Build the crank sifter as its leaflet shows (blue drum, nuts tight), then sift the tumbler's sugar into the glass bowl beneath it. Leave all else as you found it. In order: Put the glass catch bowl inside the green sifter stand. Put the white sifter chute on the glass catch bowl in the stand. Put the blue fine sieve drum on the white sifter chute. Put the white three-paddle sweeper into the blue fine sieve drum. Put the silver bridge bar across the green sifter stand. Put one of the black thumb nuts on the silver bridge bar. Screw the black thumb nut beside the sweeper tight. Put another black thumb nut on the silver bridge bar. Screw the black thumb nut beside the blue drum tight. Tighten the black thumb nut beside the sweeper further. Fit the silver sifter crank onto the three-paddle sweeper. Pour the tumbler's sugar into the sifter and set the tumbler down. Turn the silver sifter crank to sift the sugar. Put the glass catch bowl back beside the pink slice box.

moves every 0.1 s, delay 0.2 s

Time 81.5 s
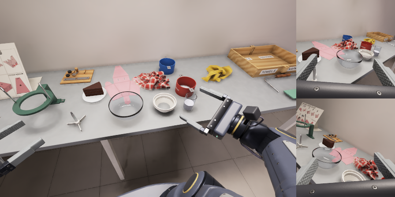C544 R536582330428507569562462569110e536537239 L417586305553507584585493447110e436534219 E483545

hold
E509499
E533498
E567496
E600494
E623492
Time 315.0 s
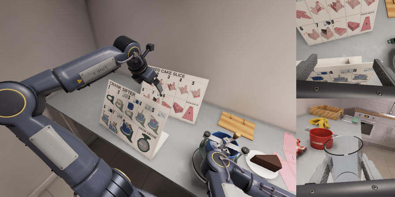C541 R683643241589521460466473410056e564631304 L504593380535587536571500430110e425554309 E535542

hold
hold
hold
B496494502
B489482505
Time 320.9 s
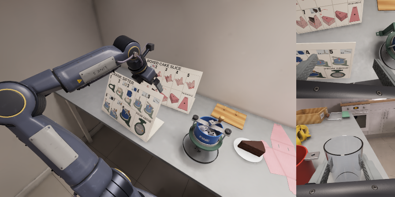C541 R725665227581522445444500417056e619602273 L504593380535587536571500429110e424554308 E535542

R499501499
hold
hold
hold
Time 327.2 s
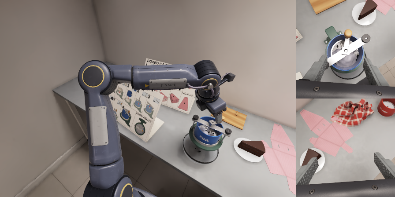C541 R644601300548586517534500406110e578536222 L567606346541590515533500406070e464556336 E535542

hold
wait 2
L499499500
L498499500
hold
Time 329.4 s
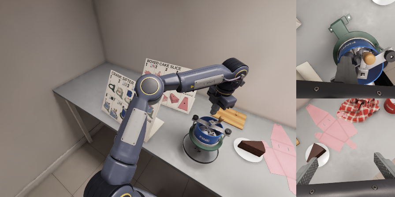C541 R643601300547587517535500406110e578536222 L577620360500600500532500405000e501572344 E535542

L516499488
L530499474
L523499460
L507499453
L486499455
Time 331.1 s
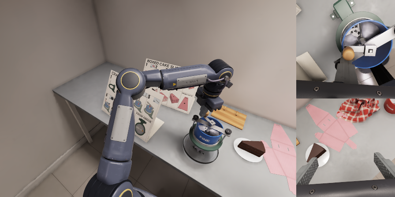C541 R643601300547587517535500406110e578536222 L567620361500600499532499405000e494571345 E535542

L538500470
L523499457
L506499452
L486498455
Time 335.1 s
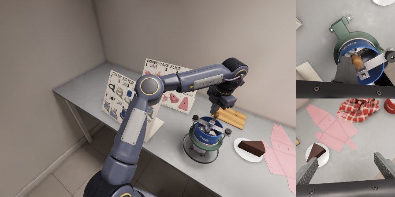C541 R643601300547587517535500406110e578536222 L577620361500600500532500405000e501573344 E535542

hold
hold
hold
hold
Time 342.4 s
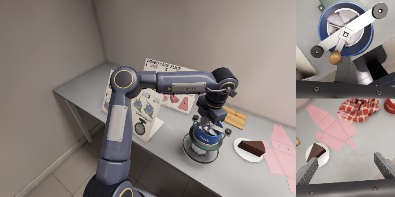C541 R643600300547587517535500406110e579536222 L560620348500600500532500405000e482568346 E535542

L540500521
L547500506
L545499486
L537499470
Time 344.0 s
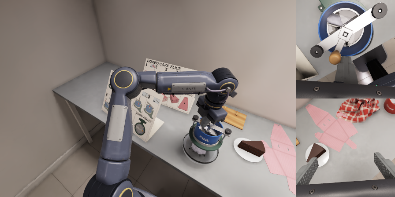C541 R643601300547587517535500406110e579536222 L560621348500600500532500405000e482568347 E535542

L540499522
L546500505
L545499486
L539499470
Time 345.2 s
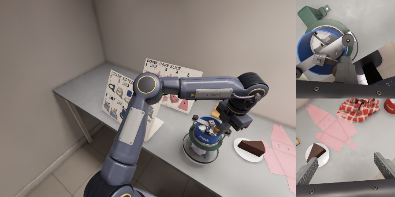C541 R643600300547587517535500406110e578536222 L573620335500600501532501405000e493568344 E535542

L476500541
L492500547
L511500545
L527499536
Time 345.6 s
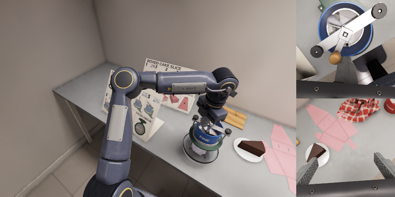C541 R643600300547587517535500406110e579536222 L560620348500600500532500405000e482569347 E535542

L540499520
L543500504
L529500497
hold
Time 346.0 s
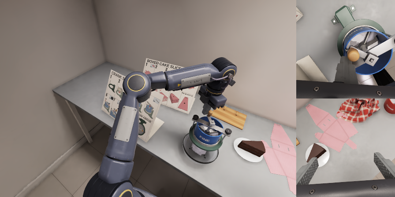C541 R643600300547587517535500406110e578536222 L573620361500600499532499405000e499575346 E535542

hold
hold
L500499499
hold
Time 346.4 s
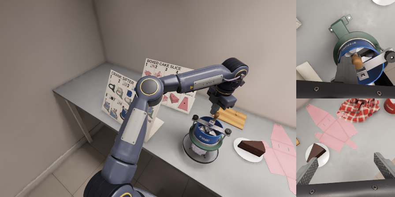C541 R643600300547587517535500406110e578536222 L577620361500600500532500405000e502575345 E535542

hold
hold
hold
hold
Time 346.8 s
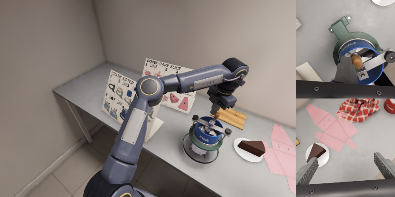C541 R643600300547587517535500406110e578536222 L577620361500600500532500405000e502575345 E535542

hold
L515499487
L529499473
L525500459
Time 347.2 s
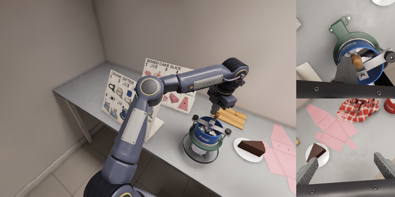C541 R643600300547587517535500406110e578536222 L578620360500600500533500405000e504575344 E535542

L507500453e503496496
L485498456e484491503
L469498462
L458499477
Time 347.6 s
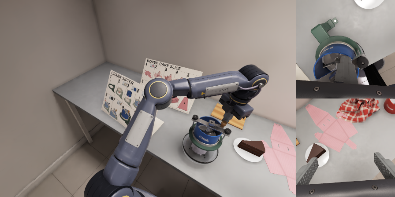C541 R643601300547587517535500406110e578536222 L585621343500600500532500405000e506574342 E535542

L452499493
L452499512
L460499528
L475500541
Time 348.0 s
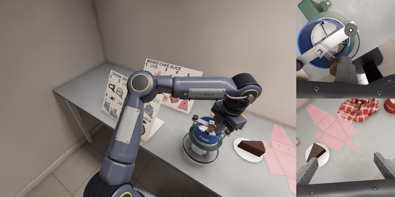C541 R643601300547587517535500406110e578536222 L568620335500600501532500405000e488568345 E535542

L493500546e495512509
L512500544e516517509
L528499538
L540499521
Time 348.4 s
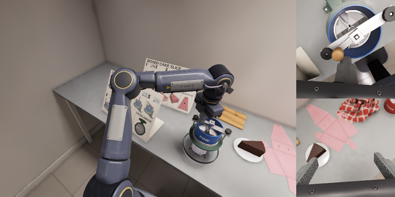C541 R643600300547587517535500406110e579536222 L561620353500600500532499405000e485572349 E535542

L546500505
L545499486
L539499470
L523499458
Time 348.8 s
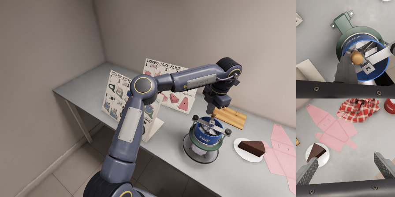C541 R643601300547587517535500406110e578536222 L578621361500600499532499405000e505577345 E535542

L506499452
L486499454
L471499462
L458499477
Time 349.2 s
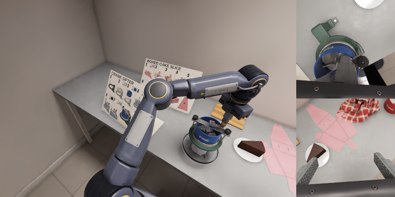C541 R643601300547587517535500406110e578536222 L585621343500600500532500405000e506574342 E535542

L451499492
L453499512e454495510
L460499528e460500509
L475499541e475505508
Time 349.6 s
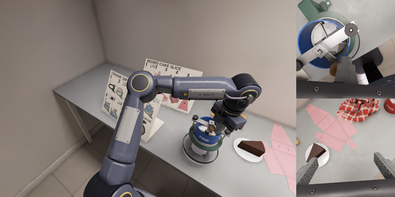C541 R643601300547587517535500406110e578536222 L568621335500600501532500405000e488569346 E535542

L493499546
L512500545
L527500537
L540499522
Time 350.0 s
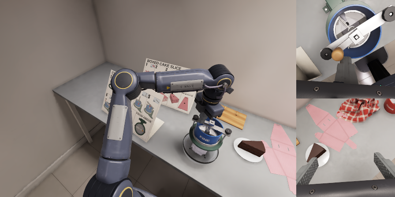C541 R643600300547587517535500406110e579536222 L561620353500600500532500405000e485572349 E535542

L546499505
L544499486
L538499470
L524499457
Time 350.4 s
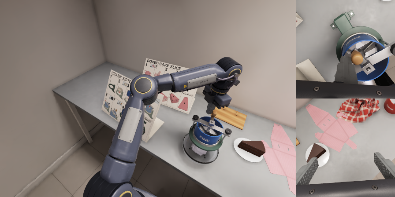C541 R643601300547587517535500406110e578536222 L578620361500600499532499405000e504577345 E535542

L507499451
L486499454
L470499463e471489508
L458499477
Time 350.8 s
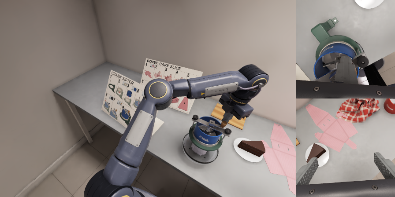C541 R643601300547587517535500406110e578536222 L585620343500600500532500405000e506574342 E535542

L451499492
L454499512
L461499528
L476499540
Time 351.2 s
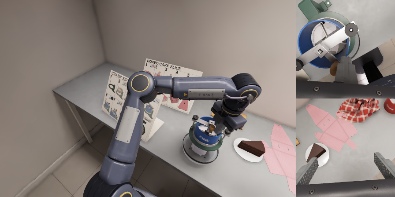C541 R643601300547587517535500406110e578536222 L568621336500600501532500405000e488569346 E535542

L492499546
L512500544
L527500537
L540500520
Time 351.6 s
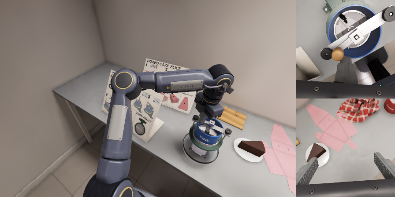C541 R643601300547587517535500406110e579536222 L561620353500600500532500405000e485572349 E535542

L542500504
L528499497
L510499498
L500499499
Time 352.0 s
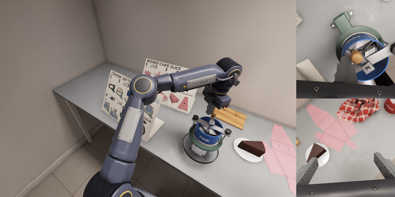C541 R643601300547587517535500406110e578536222 L576621361500600499532499405000e501577346 E535542

hold
hold
hold
hold
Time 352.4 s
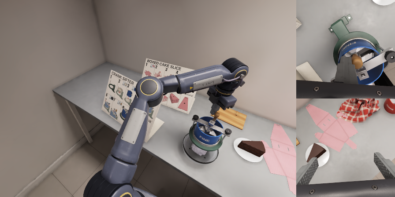C541 R643601300547587517535500406110e578536222 L577621361500600500532500405000e502576346 E535542

hold
hold
L499481499500499498510
L499464498501499497540
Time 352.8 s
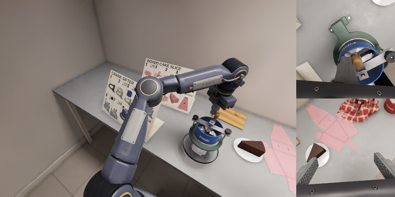C541 R643601300547587517535500406110e578536222 L577621361500600500532500405000e502576346 E535542

L494459494503500492540e486485496
L490465489505501488540
L485470487505500486540
L484471483505500485540
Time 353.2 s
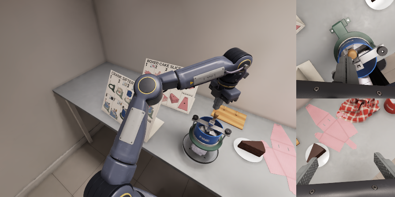C541 R643601300547587517535500406110e578536222 L576607359509600503533500406015e495570345 E535542

L483473482504500485540
L483474482504500485540
L482474481505500485540
L482476481504500487531
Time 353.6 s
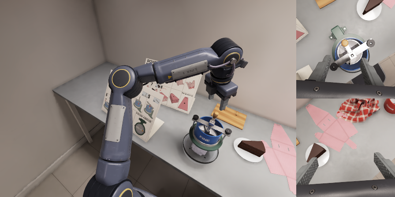C541 R643600300547587517535500406110e578536222 L570595352530595510533500406072e474562342 E535542

L488485488502500492500
hold
hold
hold
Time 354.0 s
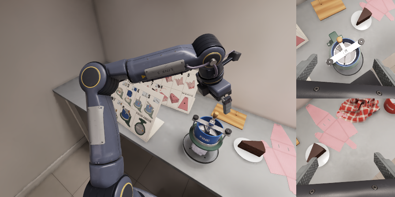C541 R643600300547587517535500406110e579536223 L564587346545588515533500406110e463558338 E535542

R486503503498493500493 L481495509501496500500e484499497
R473508506496485500486 L462492519501492500500
R466509508494482500500 L452495525500490499500
R468510508494483500488 L453501525500490499500
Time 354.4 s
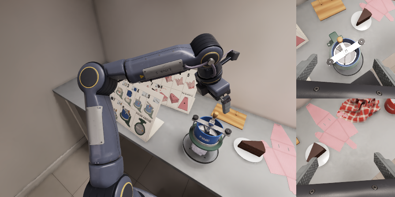C541 R639602301545587518541498409109e578536221 L559586349544588518537500407110e455557336 E535542

R469510509494483500500 L454505525501490500500
R469510508494482500493 L454507525501490500500e465505485
R468510507494483500500 L453508525500490500500
R468510508495483500493 L453508526500490500500
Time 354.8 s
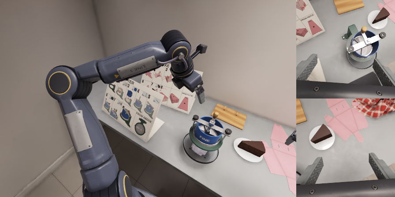C541 R626606305541589522564490424084e578536220 L539587360542587525550500413110e439558328 E535542

R469510508495483500500e495498505 L454508525500490500500
R469510507494483501493 L454509524501490500500
R469510507494483501500 L455509524501490500500
R469510507494483500493 L457508523500490500500
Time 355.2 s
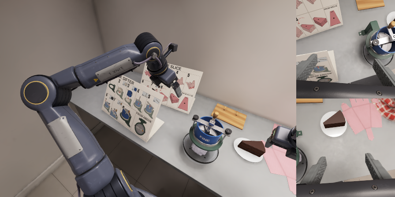C541 R612611309535591524581484444070e576535222 L519591372539587531563500422110e426562323 E535542

R469510507495483500500 L474505513500494500500
R469510507494483500493 L491502504
R469510506494482501500
R470510506495483501495
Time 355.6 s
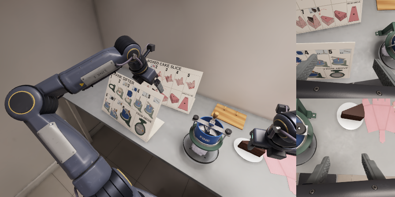C541 R599616313529593524593479468056e575535226 L505594380536587535571500429110e420566320 E535542

R469510506495483500500
R468510507494483500500
R469510507494483500500 L500499498
R470510507494483500500
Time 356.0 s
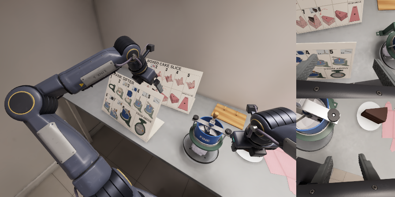C541 R585620316523595522597478495050e574535232 L505594380535587535571500429110e420566321 E535542

R469510506494482501500
R470510506495483501500e492502517
R470510506495483500500
R470509506494483500500
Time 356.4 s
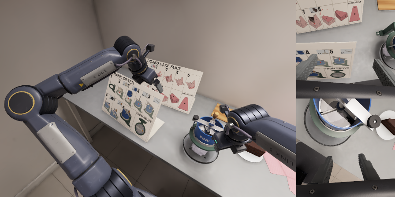C541 R572625320517597518595479523050e571536239 L505594380535587535571500429110e420566320 E535542

R469510506494483501500e501507522
R470510506494483501500e505509523
R470510505494483500500e504509524
R471509505495483500500
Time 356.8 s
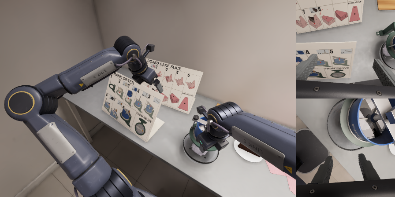C541 R558629323513598513586482548050e571538248 L505594380535587535571500429110e420566320 E535542

R482505503497490500500
R495501500
hold
hold
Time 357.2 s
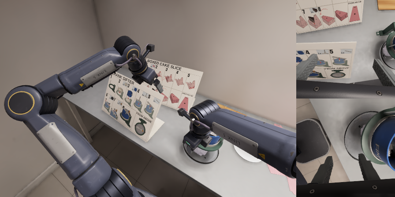C541 R549633325512599509575485564050e570541254 L505594380535587535571500429110e420566320 E535542

hold
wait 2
R501500498
hold
hold
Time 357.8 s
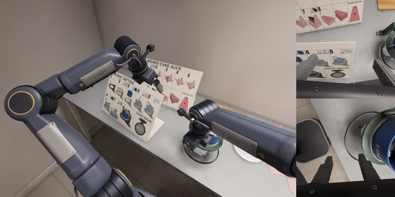C541 R549633325511599509576486564050e570541254 L505594380535587535571500429110e420566320 E535542

hold
R503521501500499500485e508508512
R505542504501499500480e509514524
R506551505e503515528
R505548504e498515527
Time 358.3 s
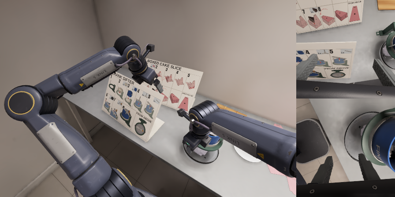C541 R550639326511599509575485564050e572544260 L505594380535587535571500429110e420566321 E535542

R505543502e497515524
R504534502e497513519
R503523501e498510514
R503516500e499507510
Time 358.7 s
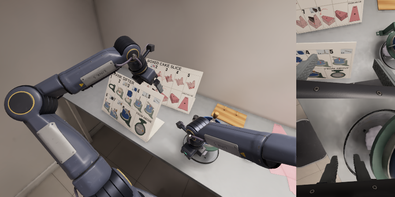C541 R552659328511599509575485564030e571550270 L505594380535587535571500429110e420566320 E535542

R502512500e499505508
R501508500e499504506
R501504499e499503503
Re500501501
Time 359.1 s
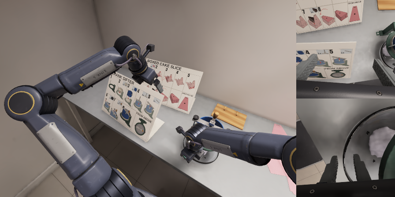C541 R553667328511599510575485564030e570553273 L505594379535587535571500429110e420566320 E535542

hold
R500499499
R500500499500500500470
hold
